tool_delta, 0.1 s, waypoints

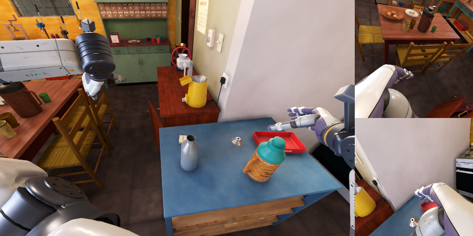R 332 285 332, -41 61 68, 82 -9 57, 96, tips 15 -12 123, 21 106 124, 4 106 125, -13 107 122, -28 104 102. L -261 242 489, 15 64 75, 95 -30 6, 96, tips 15 12 123, 21 -106 124, 4 -106 125, -13 -107 122, -28 -104 102. Base. Head 30 40. Camera 1474, 0 64 76, 100 0 0

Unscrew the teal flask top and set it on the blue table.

R500500501 L500499501500500500500 B524470606
